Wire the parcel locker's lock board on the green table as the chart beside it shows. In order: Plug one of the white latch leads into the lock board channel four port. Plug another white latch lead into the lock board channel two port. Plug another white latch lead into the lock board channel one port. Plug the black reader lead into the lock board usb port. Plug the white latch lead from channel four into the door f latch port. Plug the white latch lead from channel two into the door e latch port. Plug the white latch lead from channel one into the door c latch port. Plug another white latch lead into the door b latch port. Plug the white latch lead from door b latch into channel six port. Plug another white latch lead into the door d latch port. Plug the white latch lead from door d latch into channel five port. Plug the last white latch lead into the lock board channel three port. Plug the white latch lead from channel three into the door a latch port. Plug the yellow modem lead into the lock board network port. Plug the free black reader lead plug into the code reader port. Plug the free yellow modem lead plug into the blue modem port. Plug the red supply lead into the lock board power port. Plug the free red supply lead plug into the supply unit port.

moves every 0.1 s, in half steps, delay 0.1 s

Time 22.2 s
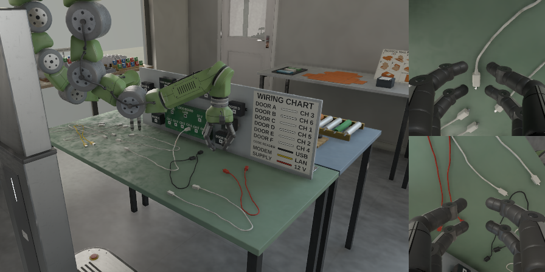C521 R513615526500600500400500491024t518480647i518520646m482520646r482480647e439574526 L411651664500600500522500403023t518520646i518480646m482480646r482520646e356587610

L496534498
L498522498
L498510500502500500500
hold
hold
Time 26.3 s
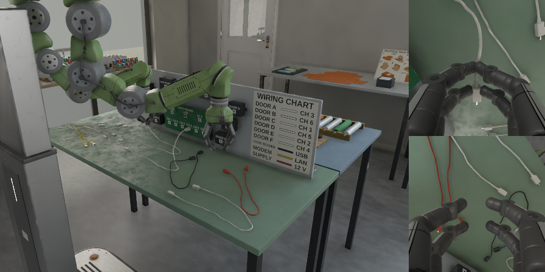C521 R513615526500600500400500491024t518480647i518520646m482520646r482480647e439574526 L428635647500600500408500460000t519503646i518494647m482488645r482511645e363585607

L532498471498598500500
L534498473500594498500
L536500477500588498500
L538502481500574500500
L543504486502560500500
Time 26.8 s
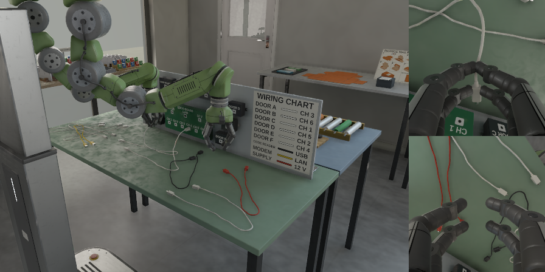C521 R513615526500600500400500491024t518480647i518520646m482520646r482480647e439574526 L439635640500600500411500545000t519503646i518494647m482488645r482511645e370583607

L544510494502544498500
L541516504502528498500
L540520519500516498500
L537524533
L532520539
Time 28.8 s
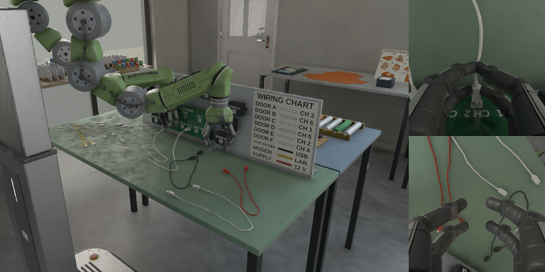C521 R513615526500600500400500491024t518480647i518520646m482520646r482480647e439574526 L456641650502600502427500569000t519503646i518494647m482488645r482511645e385573614

L505496508502500498500
L505496510
L507494511504500496500
L509494511504498496500
L509496513504498496500t499468476
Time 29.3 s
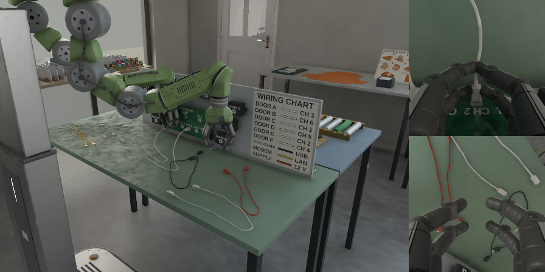C521 R513615526500600501400500491024t518480647i518520646m482520646r482480647e439574526 L457641651503600503428500569000t519503646i518494647m482488645r482511645e386572615

L511494515504500496500
L512494517504500496500
hold
hold
hold
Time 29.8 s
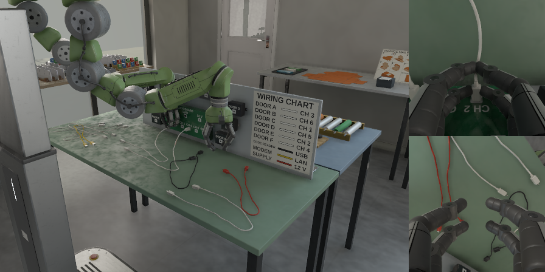C521 R513615526500600501400500491024t518480647i518520646m482520646r482480647e439574526 L457641652504600505428500569000t519503646i518494647m482488645r482511645e386572615

L509494511
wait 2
L503496506
L500496502
L498496500
L496496498502500498500
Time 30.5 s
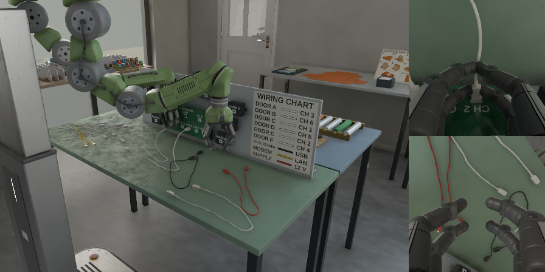C521 R513615527500600500400500491024t518480647i518520646m482520646r482480647e439574526 L457641651504600505427500569000t519503646i518494647m482488645r482511645e385573614

hold
hold
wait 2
Lt500471480i500543466m500541472r500461473
L498496500t500488491i500524484m500524487r500477488
Lt500509499i500497497m500501499r500500499
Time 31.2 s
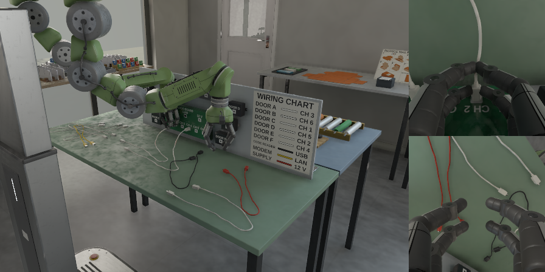C521 R513615527500600500400500491024t518480647i518520646m482520646r482480647e439574526 L457641651505600505427500569000t519503646i518494647m482488646r482511645e384574614

L498496500t500517500i500486499m500492501r500509501
L498494500t499517501i500483501m500491501r500510501
L498494500m500492501r500509501
L494492497t500503501i500494501m500496500r500504501
L489484491i500499500m500499500r500500501
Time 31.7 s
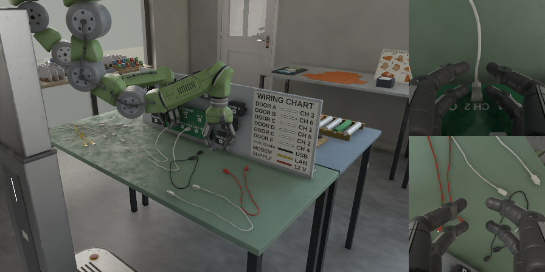C521 R513615526500600500400500491024t518480647i518520646m482520646r482480647e439574526 L457640651505600506427500569026t518522646i518480646m482479647r482521646e384574614

L482472483498500502500i500501500m500501500r500499500
L476462474496500504500t500499500
L464452461496500504500
L450450452494500505500
L425456465e450534480
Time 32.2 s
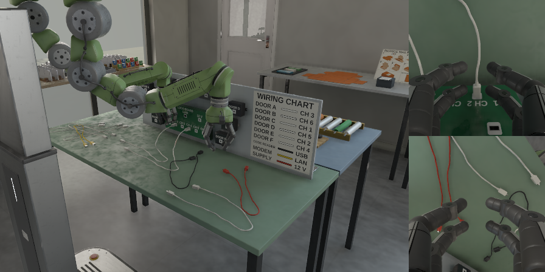C521 R513615526500600500400500491024t518480647i518520646m482520646r482480647e439574526 L452632645503600504427500569024t519520647i518480646m482480647r482520647e378578609

L406466486494502505500e440534485
L395480517494506505500e439530495
L393490542496510504500e442520503
L395502556498512504500e446518505
L399506559498514504500e450514506
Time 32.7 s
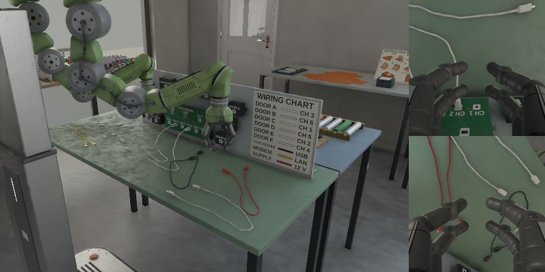C521 R513615526500600500400500491024t518480647i518520646m482520646r482480647e439574526 L428625647502600501431500572024t519520647i518480646m482480647r482520647e363585607

L399508561498516502500e456512504
L399506563500516502500e458510504
L399506563500516502500e464510505
L399504563500518502500e468508507
L401506563500518502500e471508511
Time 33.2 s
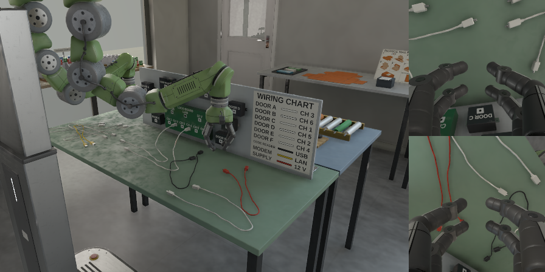C521 R513615526500600500400500491024t518480647i518520646m482520646r482480647e439574526 L405627661501600500440501580024t519520647i518480646m482480647r482520647e354588608

L403506563502518500500
L401506561502518500500
L401504561500516502500
L401504563500516502500
L403504563502516502500
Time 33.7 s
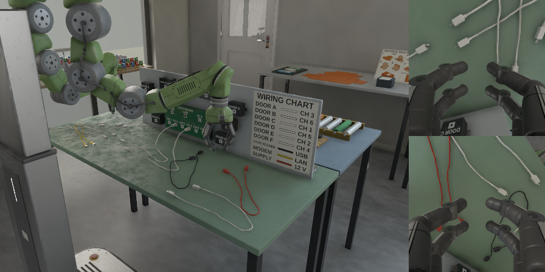C521 R513615527500600500400500491024t518480647i518520646m482520646r482480647e440575526 L378629679501600499455501589024t519520647i518480646m482480647r482520647e346589614

L401506563502514502500
L403508561502512502500
L411512556502508502500
L422516549502506500500
L439522538
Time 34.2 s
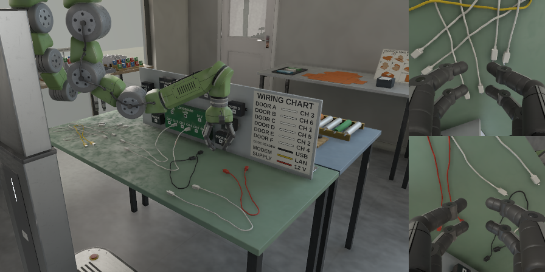C521 R513615527500600500400500491024t518480647i518520646m482520646r482480647e440575526 L356631693501600500465501594024t519520647i518480646m482480647r482520647e342588620

L456530526
L477530512
L492522505502500502500
L500512498
hold
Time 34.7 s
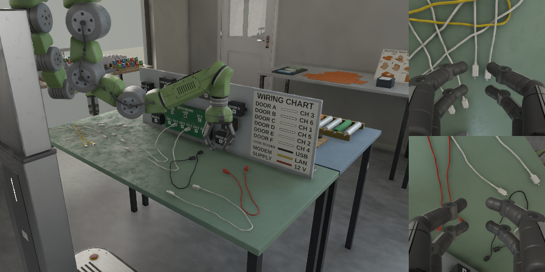C521 R513615527500600500400500491024t518480647i518520646m482520646r482480647e440575526 L347638700501600500466500594024t519520647i518480646m482480647r482520647e339587624

hold
hold
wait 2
L498500500
L498500502
L498500502
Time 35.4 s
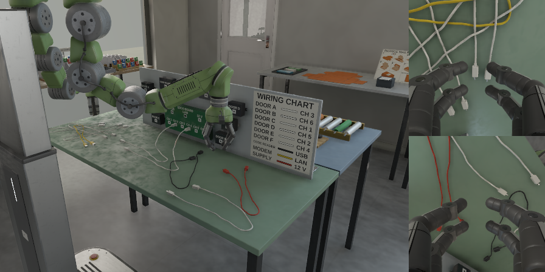C521 R513615527500600500400500491024t518480647i518520646m482520646r482480647e440575526 L347638700500600500466500594024t519520647i518480646m482480647r482520647e339587624

L498500500
hold
hold
L498504498497500508500t500495500i500505500m500505500r500495500
L498512496494500519500
L499524494489500529500t500495500m500505500
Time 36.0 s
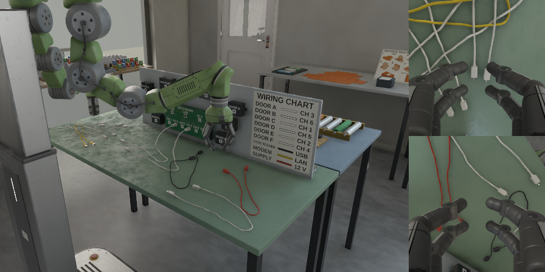C521 R513615527500600500400500491024t518480647i518520646m482520646r482480647e440575526 L346639700497600499466500594020t519518647i518482646m482481647r482519647e340586625

L499534494487500535500t500495500i500505500m500505500r500495500
L497546494487500535500t500495500i500505500m500505500r500495500
L497554494489500531500t500499500i500501500m500501500r500499500
L497552494494502519500t500493497i500509496m500510496r500490496
L498544496t500499500i500502500m500502500r500498500
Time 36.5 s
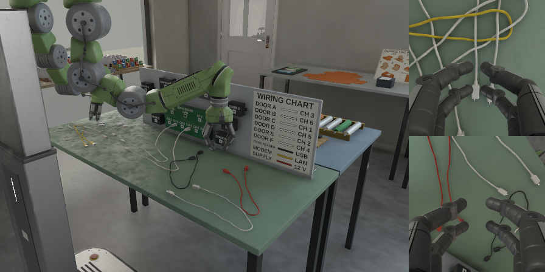C521 R513615527500600500400500491024t518480647i518520646m482520646r482480647e440575526 L345649699471595489466501594008t519511647i518488646m482487647r482513647e346584631

L496534496t500495498i500506498m500506498r500494498
L498522498t500493497i500510496m500510496r500490496e503490506
L500510498t500502501i500498501m500498501r500502501
L500502500m500496502
Lr500505503
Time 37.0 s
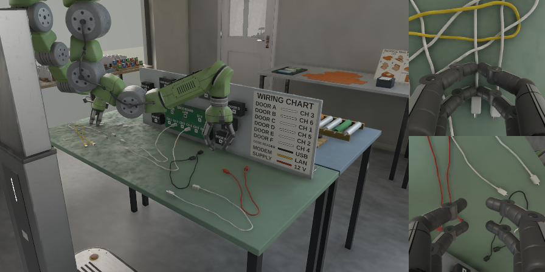C521 R513614527500600500400500491024t518480647i518520646m482520646r482480647e439574526 L345656698468594488467500594000t519507645i518494644m482493645r482507645e347582632

Lm500496502r500504502
Lm500496502
Lm500496502r500504502
Lt500496500i500502500m500501501r500499501
Lt500495500i500504501m500504501r500496501
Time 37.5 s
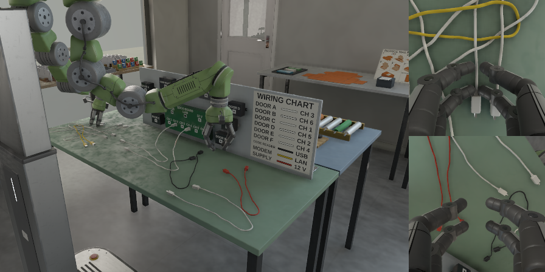C521 R513615527500600500400500491024t518480647i518520646m482520646r482480647e439574526 L345656698468594489467500594005t519511647i518490646m482490646r482510646e346582632

Lt500495500i500504500
Lt500496500i500505500m500500499r500495500
L500502496t500495500i500506500m500500499r500499499
L499498494t500494500
L501492488i500507499
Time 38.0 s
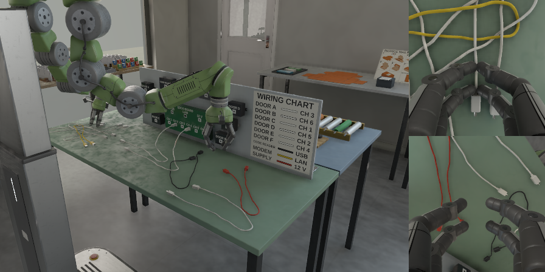C521 R513615527500600500400500491024t518480647i518520646m482520646r482480647e439574526 L345656698468594489467500594000t519505648i518493648m482490647r482508647e346582632

L504492482500498502500t500493496i500511495m500509497r500490496
L508496475t500481489i500527484m500525488r500474487
L508506477t500470480i500542469m500538474r500461473
L505512486t500470479i500542468m500536473r500463472
Lt500470479i500542467m500537472r500463471
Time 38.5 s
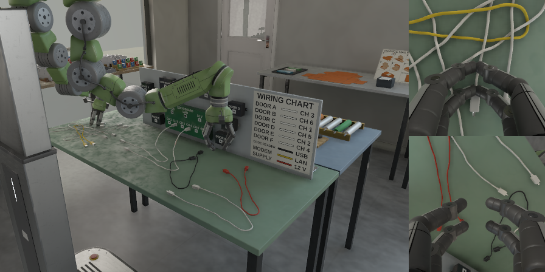C521 R513615526500600500400500491024t518480647i518520646m482520646r482480647e439574526 L347656694467594489466499594000t519503647i518494648m482495646r482503645e347584628

L500506496t500470478i500543466m500538471r500461470
Lt500469479i500544465m500539471r500460470
Lt500469478i500545464m500540470r500459468
Lt500468477i500546462m500540468r500459467
Lt500470479i500544465m500538471r500461469
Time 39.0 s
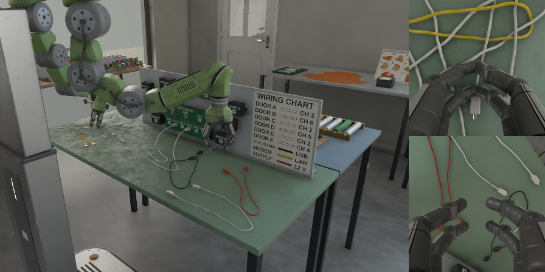C521 R513615527500600500400500491024t518480647i518520646m482520646r482480647e439574526 L347656694468594489466499594000t519502647i518494648m482495645r482504645e347584628

Lt500485489i500528481m500524485r500476484
Lt500506498i500501495m500499498r500502498
Lt500517500i500487499m500486501r500516501
Li500486500
Li500487502m500485503r500517503
